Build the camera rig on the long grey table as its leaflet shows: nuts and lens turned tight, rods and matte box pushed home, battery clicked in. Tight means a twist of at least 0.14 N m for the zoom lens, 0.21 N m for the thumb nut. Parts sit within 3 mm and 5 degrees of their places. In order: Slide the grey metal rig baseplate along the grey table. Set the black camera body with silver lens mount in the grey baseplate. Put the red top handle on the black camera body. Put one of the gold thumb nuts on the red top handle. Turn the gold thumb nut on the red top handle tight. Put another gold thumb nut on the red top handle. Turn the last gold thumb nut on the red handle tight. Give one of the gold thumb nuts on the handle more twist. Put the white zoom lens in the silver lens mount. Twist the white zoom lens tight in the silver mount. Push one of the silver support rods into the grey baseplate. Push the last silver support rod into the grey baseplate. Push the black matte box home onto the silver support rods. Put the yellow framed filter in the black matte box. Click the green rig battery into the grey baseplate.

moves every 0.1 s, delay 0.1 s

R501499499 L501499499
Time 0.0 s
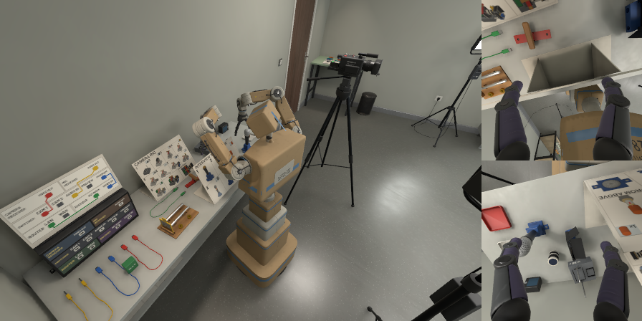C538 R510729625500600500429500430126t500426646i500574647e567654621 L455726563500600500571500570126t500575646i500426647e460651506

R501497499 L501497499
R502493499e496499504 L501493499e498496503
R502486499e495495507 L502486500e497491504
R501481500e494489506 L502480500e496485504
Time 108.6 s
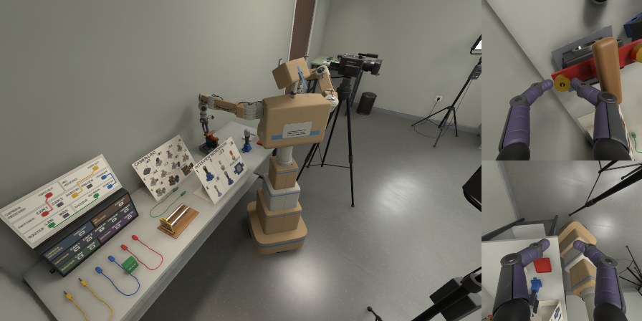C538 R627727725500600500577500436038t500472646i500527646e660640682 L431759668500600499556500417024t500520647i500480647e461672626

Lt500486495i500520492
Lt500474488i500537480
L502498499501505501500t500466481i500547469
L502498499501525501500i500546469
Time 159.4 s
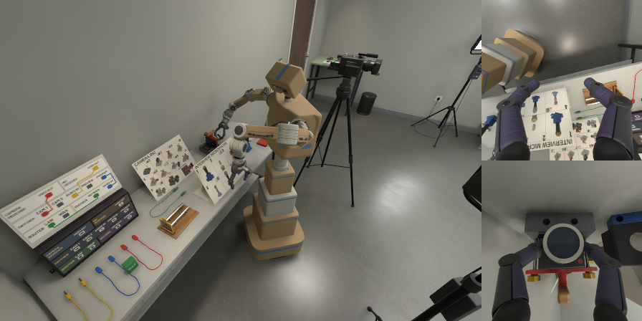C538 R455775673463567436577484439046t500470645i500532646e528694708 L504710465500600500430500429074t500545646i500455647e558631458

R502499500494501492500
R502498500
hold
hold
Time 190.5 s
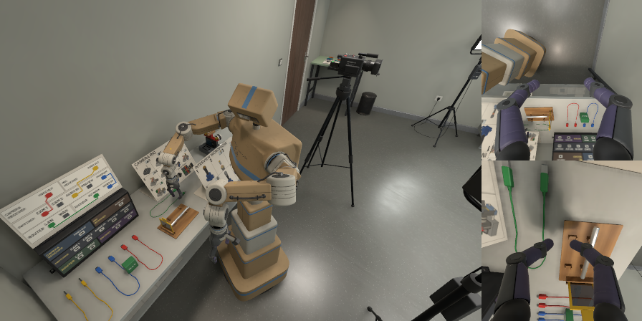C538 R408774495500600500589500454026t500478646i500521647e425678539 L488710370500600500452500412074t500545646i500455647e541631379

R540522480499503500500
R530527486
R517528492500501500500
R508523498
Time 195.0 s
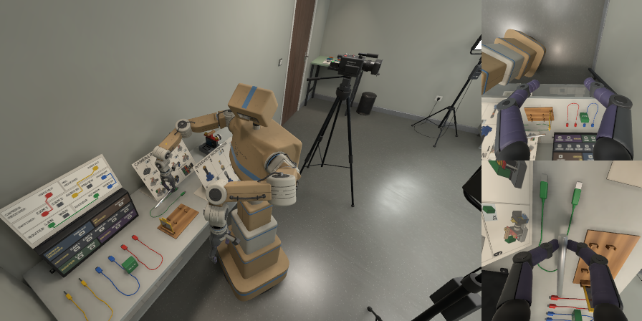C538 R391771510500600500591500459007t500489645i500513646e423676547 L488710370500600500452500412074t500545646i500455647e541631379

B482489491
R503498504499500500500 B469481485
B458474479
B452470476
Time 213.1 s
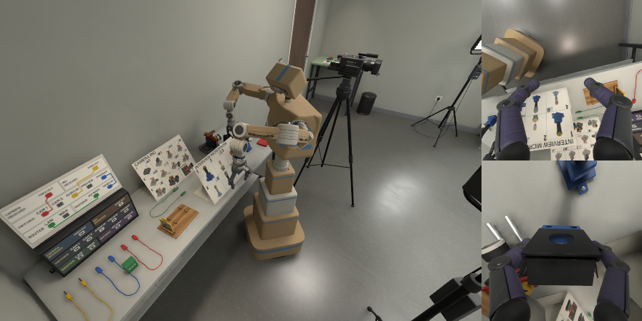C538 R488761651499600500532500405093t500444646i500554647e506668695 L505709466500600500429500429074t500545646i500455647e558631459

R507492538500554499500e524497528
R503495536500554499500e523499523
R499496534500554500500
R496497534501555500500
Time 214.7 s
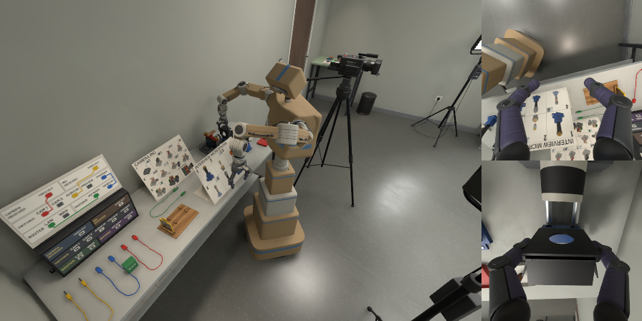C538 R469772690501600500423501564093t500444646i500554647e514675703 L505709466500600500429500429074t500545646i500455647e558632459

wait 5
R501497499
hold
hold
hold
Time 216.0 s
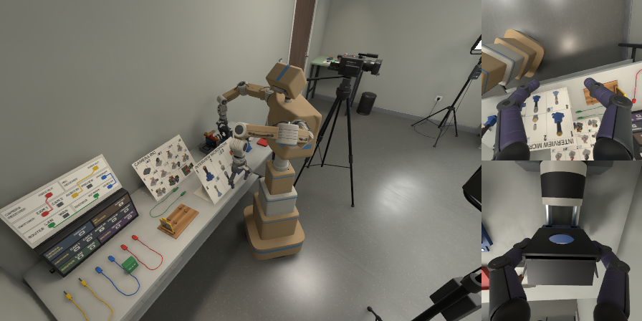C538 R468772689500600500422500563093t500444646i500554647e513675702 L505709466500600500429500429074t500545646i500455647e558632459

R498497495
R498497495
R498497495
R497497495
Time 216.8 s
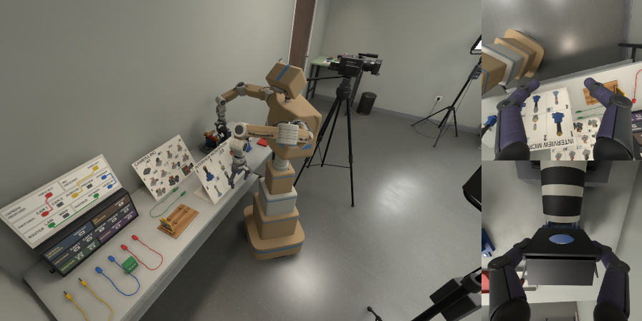C538 R465771685500600500422500563093t500444646i500554647e510675699 L505709466500600500429500429074t500545646i500455647e558632459

R498498494
R498498495
R497497495
R497497495
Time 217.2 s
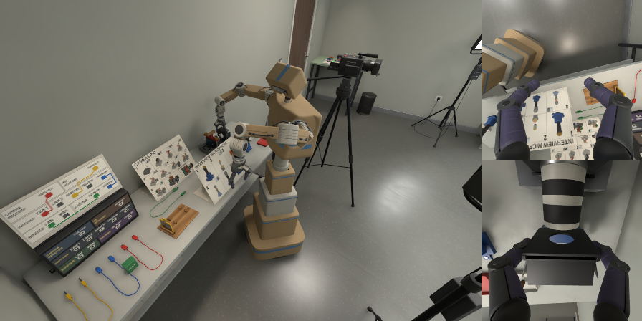C538 R463771683500600500423500563093t500444646i500554647e509676698 L505709466500600500429500429074t500545646i500455647e558632459

R498497494
R498498495
R498498495
R498497495
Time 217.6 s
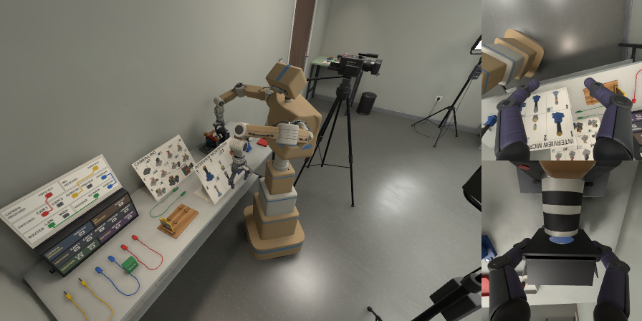C538 R462771681500600500423500563093t500444646i500554647e507676696 L505709466500600500429500429074t500545646i500455647e558632459

R498497494
R497497494
R498498495
R498497495
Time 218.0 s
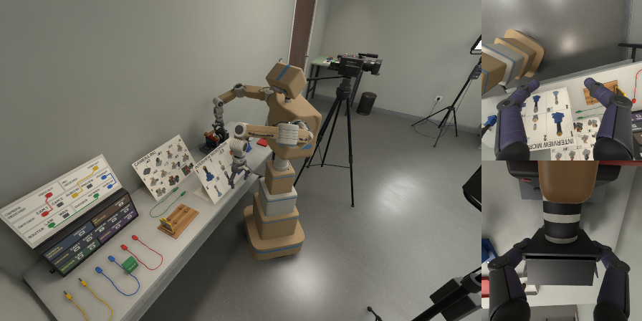C538 R460771679500600500422500563093t500444646i500554647e506676694 L505709466500600500429500429074t500545646i500455647e558632459

R498497495
hold
R498497496500500501500
hold
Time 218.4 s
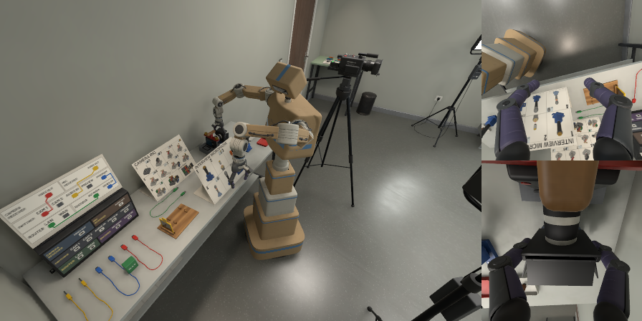C538 R460771679500600501423500563093t500444646i500554647e505676693 L505709466500600500429500429074t500545646i500455647e558632460

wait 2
R498498496
hold
R498499496t500529499i500454492
Rt500510501i500483501
Rt500499500i500501500
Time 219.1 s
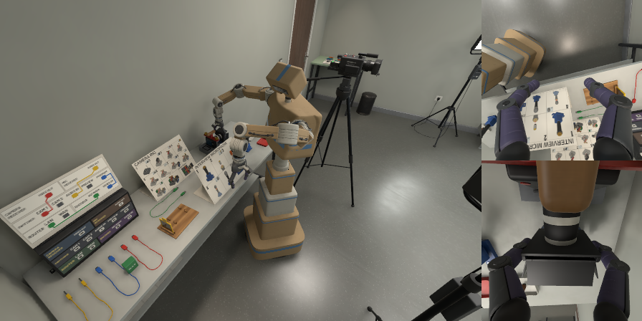C538 R460772679500600501423499563093t500444646i500554647e505676693 L505709466500600500429500429074t500545646i500455647e558632460

Rt500497500i500503500
R499498496t500496500i500505500
Rt500493500i500508500
Rt500495500i500506500
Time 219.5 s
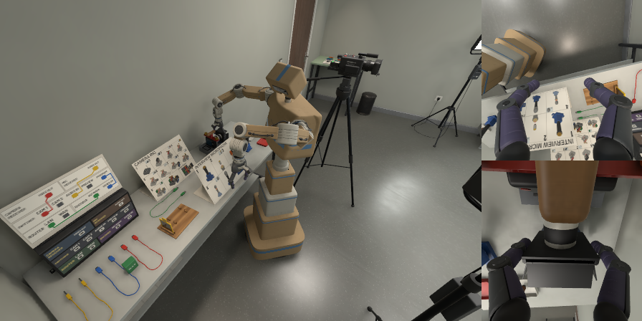C538 R459772678499600501422499563102t500440646i500558647e505676692 L505710466500600500429500429074t500545646i500455647e558632459

Rt500498500
hold
Rt500501500
R501497500t500501500
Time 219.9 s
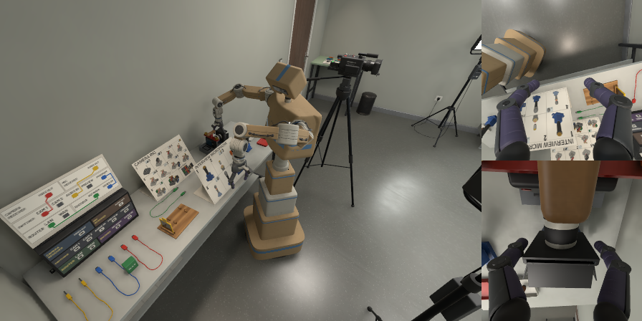C538 R459771678499600501423499563110t500436646i500563647e505676693 L505709466500600500429500429074t500545646i500455647e558632459

R502493500
R502486499
R502475499e499486501
R502466498500498500500t500506500i500495500e499482502
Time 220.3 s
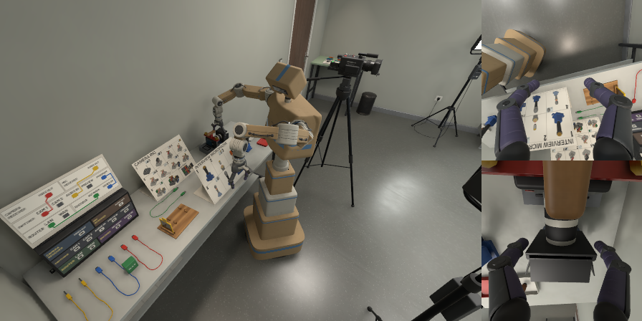C538 R459766678499600501423499563109t500437646i500563647e506673694 L505709466500600500429500429074t500545646i500455647e558631459

R501459492500492500500t500512500i500489500e499477499
R502457484500485499500i500489500e496472495
R502459470500477499500t500508500i500489500e491469485
R502465458500470499500t500504500i500489500e488470478
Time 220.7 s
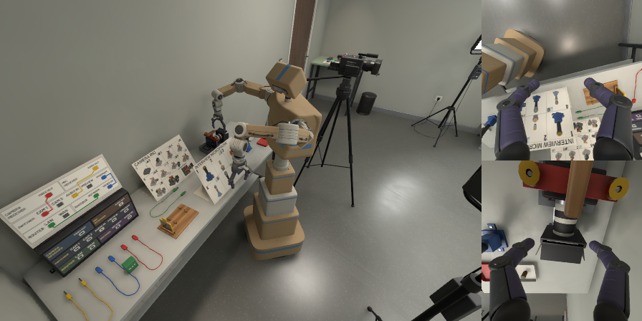C538 R459750672499600500412499547086t500449646i500552647e505662693 L505709466500600500429500429074t500545646i500455647e558631459

R502477448500466499500t500504500i500489500e483476468
R502491444500464499500t500505500i500489500e481485463
R501508447500466499500t500507500i500488500
R500519454500471500500t500508500i500488500
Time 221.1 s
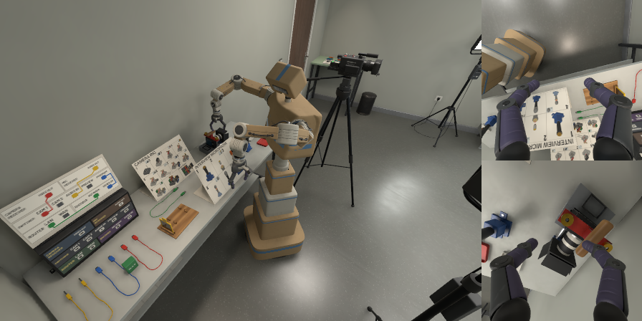C538 R459746650500600501400500500068t500454646i500539647e499656680 L505710466500600500429500429074t500545646i500455647e558631459

R500521466499478500500t500508500i500488500
R501516479499486500500t500511500i500488500
R501508491499494500500t500512500i500487500
Rt500512500i500494500
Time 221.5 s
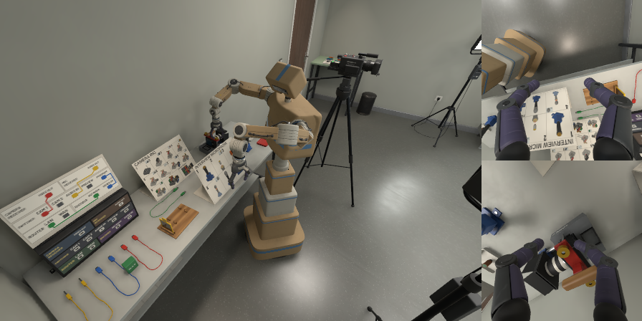C538 R459753639500600500403500477041t500467646i500525647e495660672 L505710466500600500429500429074t500545646i500455647e558631459

Rt500512500i500494500
Rt500506500i500498499
Rt500508498i500484495
Rt500505500i500498500
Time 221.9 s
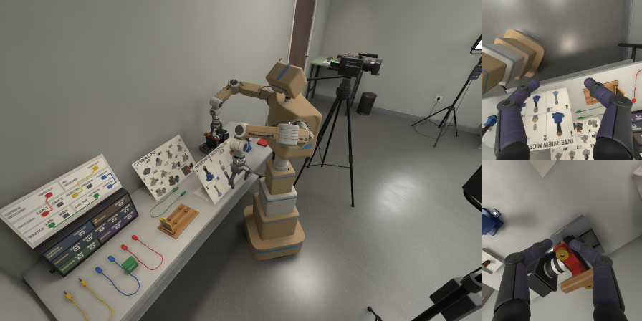C538 R459753639500600500403500477023t500478646i500517646e495660672 L505710466500600500429500429074t500545646i500455647e558631459

R501499502t500511497i500486495
Rt500501501i500505502
R502499502
Ri500508503
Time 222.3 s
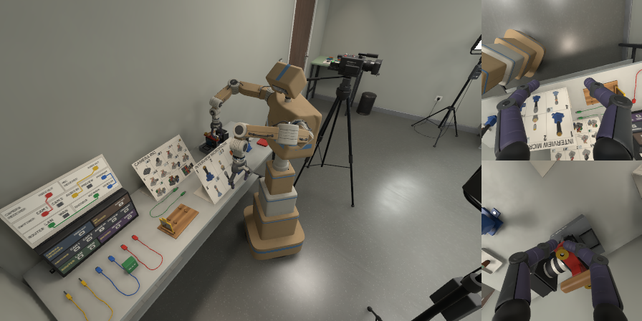C538 R459753640500600500403500477014t500483645i500514645e495660673 L505710466500600500429500429074t500545646i500455647e558631459

hold
R501499501
B501501500
B502504498
B505509496
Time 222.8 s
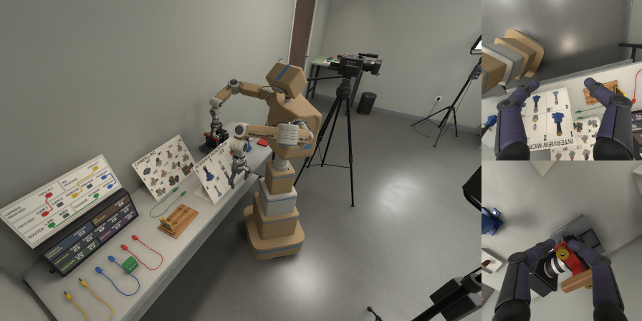C538 R458753640500600500403500477019t500482646i500517647e495660672 L505709465500600500429500429074t500545646i500455647e558631459

B508514495
B512519493
B515523491
B517528489
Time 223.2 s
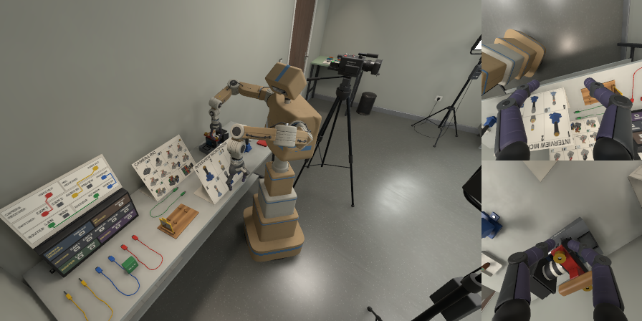C538 R457754635500600500402500479019t500482646i500517647e494660666 L500709460500600500428500430074t500545646i500455647e552631451

B520533487
B522537486
B525540485
B528544483
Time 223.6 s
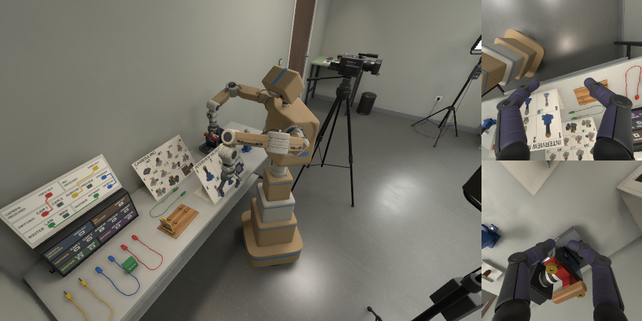C538 R453754624500600500402500483019t500482646i500517647e491660653 L490709448500600500426500433074t500545646i500455647e541631436

B530548481
B532552480
B534554479
B536558478
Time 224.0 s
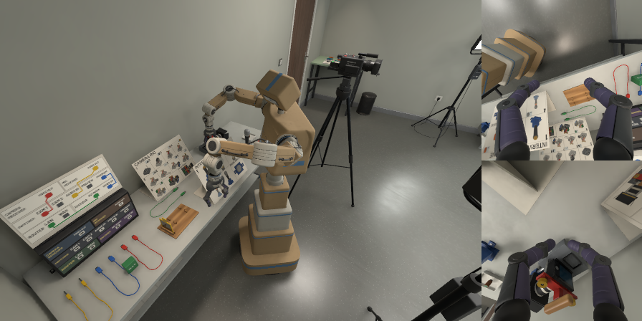C538 R447754609500600500401500488019t500482646i500517647e486660635 L474709431500600500422500437074t500545646i500455647e524631416

B537559477
B539562476
B540563475
B541566474
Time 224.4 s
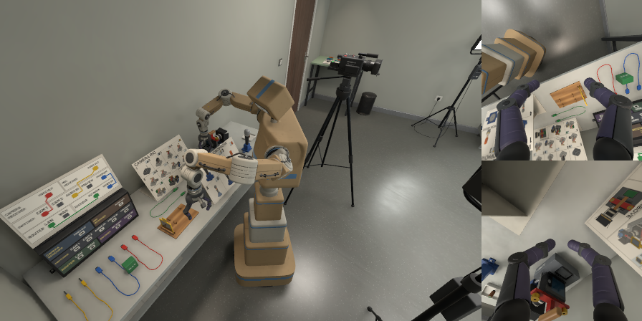C538 R439753591500600500400500495019t500482646i500517647e479660614 L454709412500600500418500443074t500545646i500455647e502631393

B541565475
B542566475
B542566474
B541566474
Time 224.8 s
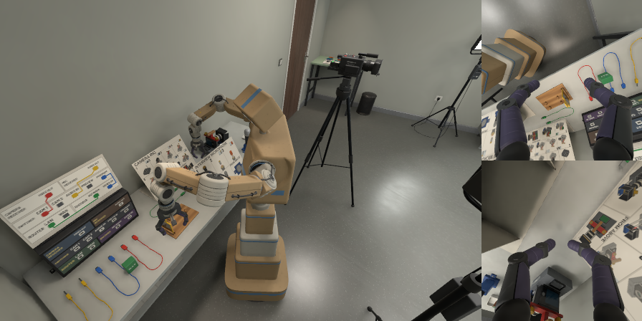C538 R428753572500600500400500502019t500482646i500517647e470660592 L429710391500600500414500449074t500545646i500455647e476631369

B541566474
B542566474
B541565475
B539562476
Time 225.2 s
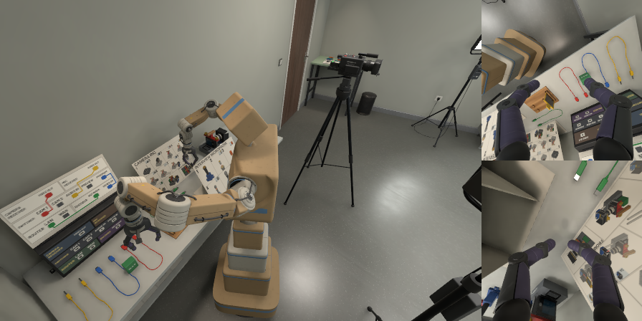C538 R416753553500600500400500510019t500482646i500517647e460660571 L404710373500600500410500455074t500545646i500455647e449631348

B539562476
B536557478
B536557478
B533552480
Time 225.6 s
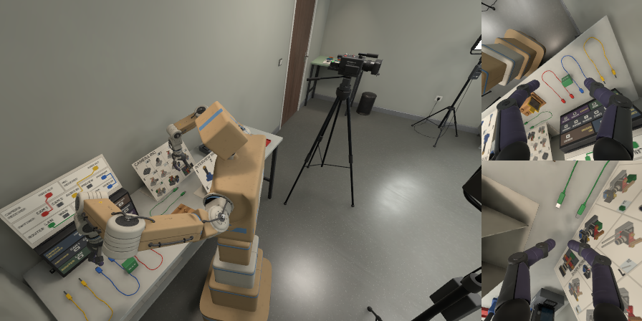C538 R403753537500600500401500516019t500482646i500517647e448660552 L379710358500600500408500462074t500545646i500455647e423631331

R502499501 B531550481
B529547482
B526542483
B525540484
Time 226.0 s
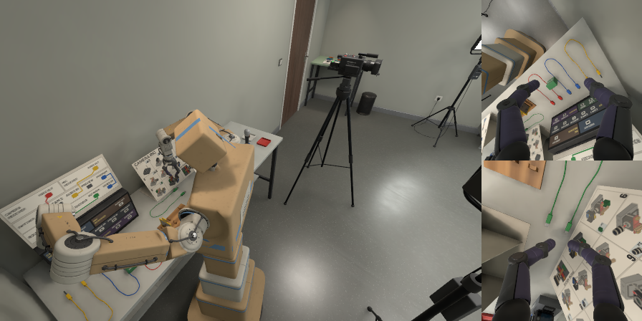C538 R392753525500600500402500522019t500482646i500517647e439660538 L359710348500600500406500467074t500545646i500455647e402631318

B522535487
B519530489
B516527490
B513522491
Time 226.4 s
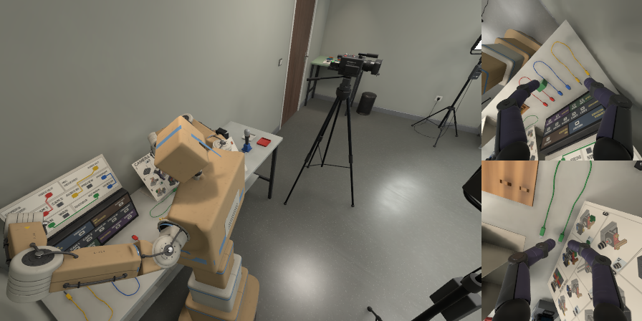C538 R384753517500600500403500525019t500482646i500517647e432660528 L344710341500600500405500470074t500545646i500455647e387631310

B510516493
B507512495
B504507498
hold
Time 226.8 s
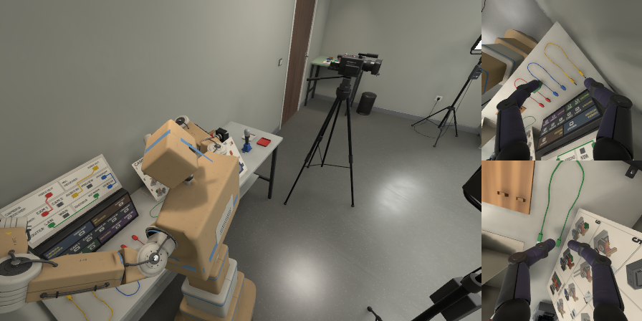C538 R381753513500600500404500527019t500482646i500517647e429660525 L338710338500600500404500472074t500545646i500455647e382631307

hold
hold
R504499491500495500500
R506499480500490500500
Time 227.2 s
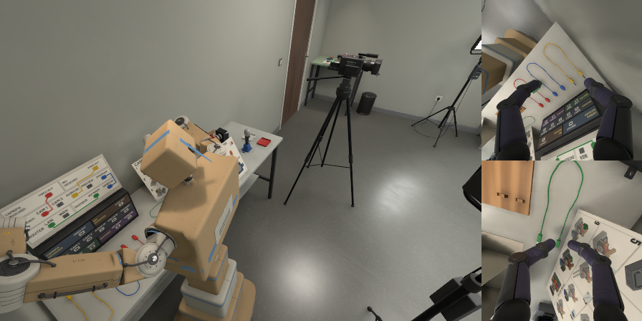C538 R381753513500600500404500527019t500482646i500517647e429660524 L338709338500600500404500472074t500545646i500455647e381631307

R511499464500482500500
R515500452500475500500
R517500444500470500500
R518500441500468500500e481497478
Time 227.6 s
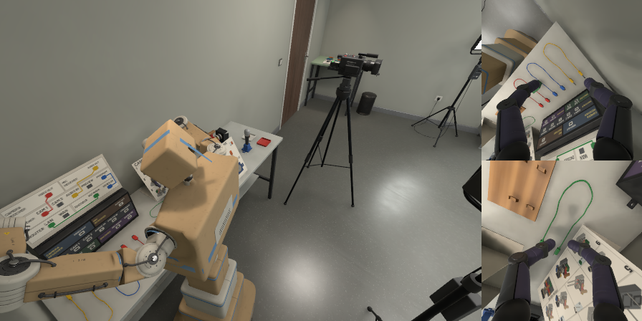C538 R385754497500600500400500498019t500482646i500517647e426659521 L338710338500600500404500472074t500545646i500455647e381631307

R519501440499467500500e479495473
R518501442499468500500e479498472
R518501442499468500500e478501468
R518502442500467500500
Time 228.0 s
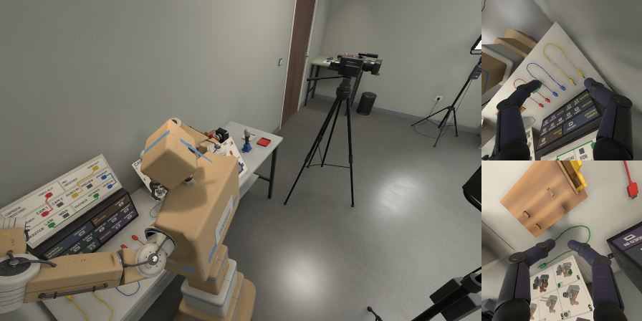C538 R392755473499600500412500453019t500482646i500517647e417658510 L338710338500600500404500472074t500545646i500455647e381631307

R517506446500466499500
R515511453499466499500
R510518469499474500500
R507523484499483500500
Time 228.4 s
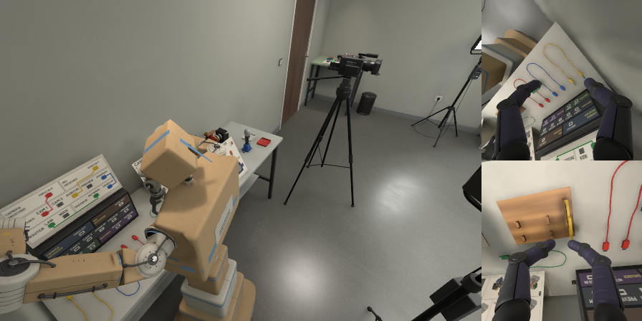C538 R398758451500600500443500418019t500482646i500518647e409661495 L338710338500600500404500472074t500545646i500455647e381631307

R503520495499492500500
R502512499
R501505500500500501500
hold
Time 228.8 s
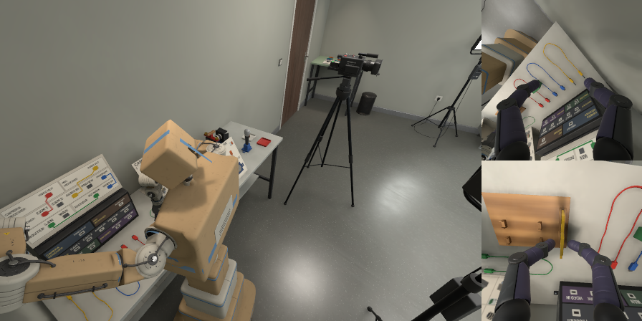C538 R399766449500600500452500412019t500482646i500518647e408666492 L338710338500600500404500472074t500545646i500455647e381631307

hold
hold
Rt500505500i500495500
hold
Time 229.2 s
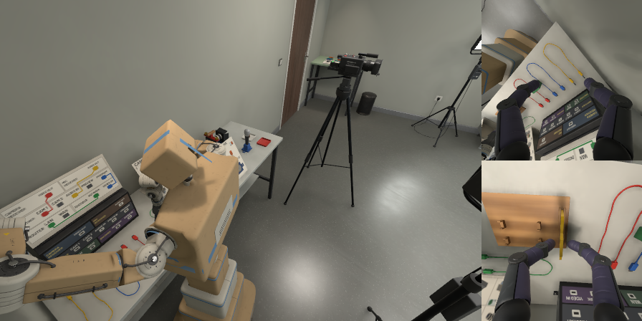C538 R399766449500600500452500412018t500482646i500517647e408666492 L338710338500600500404500472074t500545646i500455647e381631307

Rt500505500i500495500
Rt500505500i500494500
Rt500505500i500495500
Rt500505500i500494500
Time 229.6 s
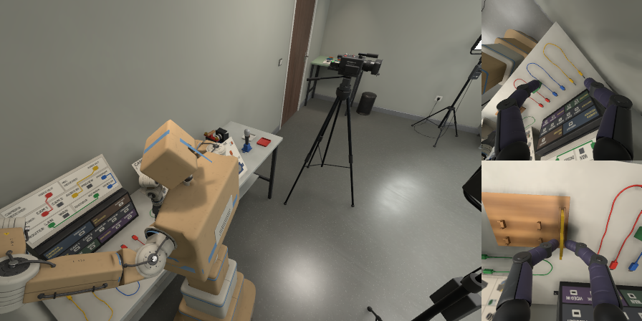C538 R399766449500600500452500412004t500489646i500510647e408666492 L338710338500600500404500472074t500545646i500455647e381631307

Rt500505500i500494500
Rt500506497i500490495
Rt500518490i500472483
Rt500529480i500459467
Rt500531478i500457464 L502499502
R502495501t500531479i500457465 L505504507500498500500
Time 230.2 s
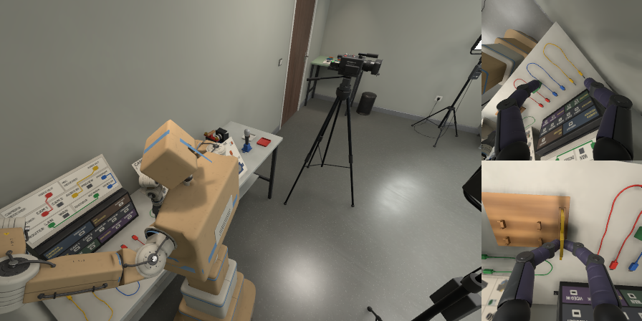C538 R399766449500600500452500412000t500493645i500507646e408666492 L338710338500600500404500472074t500545646i500455647e381631307

R502490501500499500500 L508511513500496500500
R501482503500495500500e502483503 L513522523500493500500
R501475506500489500500 L517531533500490500500
R502471513500476500500 L520536538500488500500
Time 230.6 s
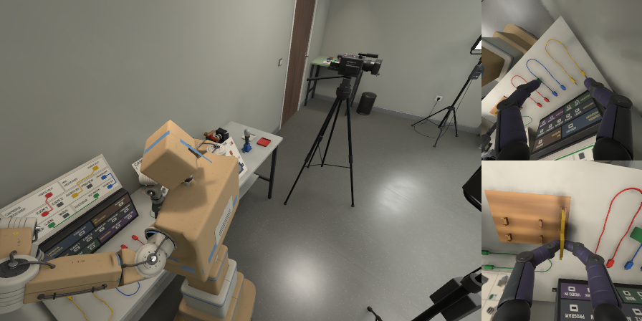C538 R399760450500600500458500409000t500493645i500507646e409660494 L342719347500600499407500463074t500545646i500455647e378636309

R501470521500464500500 L520537540501488501500e481516520
R501471531500457500500 L521540542501488501500e480518525
R502473535500457499500 L521540542501487500500e481519530
R502479529501465499500 L521541541501487500500e482525533
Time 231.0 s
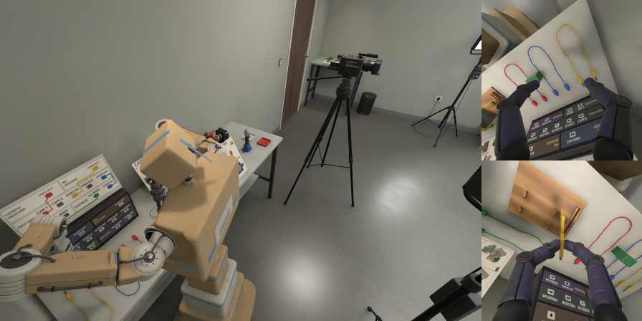C538 R399748461500600499512499401000t500493645i500507646e415649504 L350735363500600499415500447074t500545646i500455647e370643319

R501485520501476500500 L520540540501487500500
R501492509500488500500 L520540539501487500500
R501497503500496500500 L520540538501487501500
L520541538501487501500
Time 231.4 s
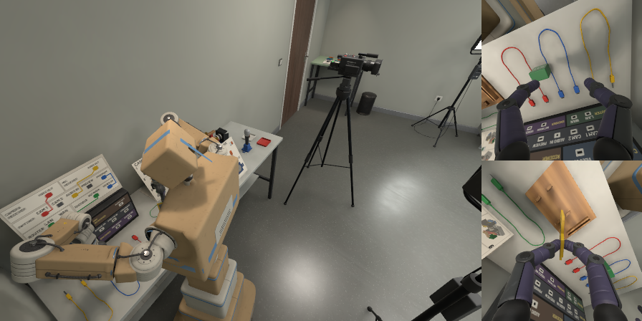C538 R399745466500600499534500406000t500493645i500507646e419645507 L357752380500600499426500432074t500545646i500455647e365654334

L519542537501487501500
L516544532501488501500
L512546524501489501500e502536532
L508543513500492500500
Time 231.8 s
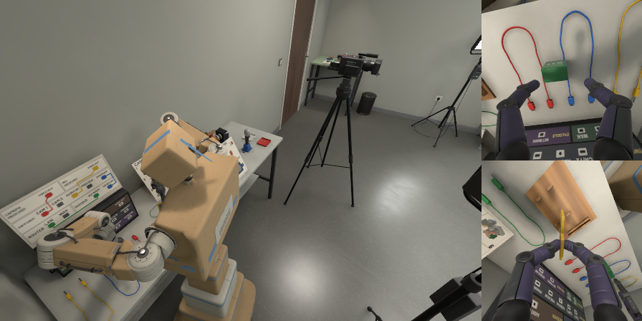C538 R399745466500600500534500406000t500493645i500507646e419646507 L364771393500600500439500421074t500545646i500455647e364669349

L504536506500495501500
L501525501501498501500
L500514499
L500505498
